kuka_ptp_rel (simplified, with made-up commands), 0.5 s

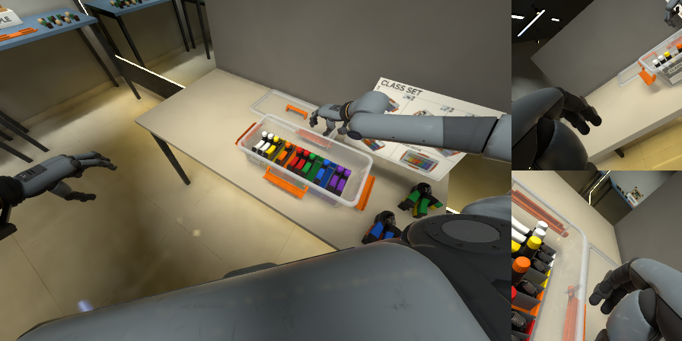R joints 43 93 -69 110 59 -19 24, 595 -381 166, 18 -7 -98, 89 43 13, 44, tips 17 16 124, 26 77 125, 6 77 125, -13 40 66. L joints -48 76 39 132 110 -35 -32, 441 350 254, 27 -23 -93, -75 55 -36, 74, tips 17 -1 123, 28 -92 124, 6 -92 125, -13 -40 66. Torso joints 677. Base. Camera 120 -15 660, 55 -11 -83, -20 -98 0

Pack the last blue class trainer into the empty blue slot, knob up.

R: PTP_REL {A1 0.04, A2 -0.06, A3 -0.03, A4 -0.08, A5 0.06, A6 -0.02, A7 -0.08}
R: GRIP(44.5)
L: PTP_REL {A1 0.06, A2 0.01, A3 -0.05, A4 -0.07, A5 0.06, A6 -0.02, A7 -0.07}
L: GRIP(74.3)
SET_base({forward -0.1, left 0.0, turn_left -17.37})
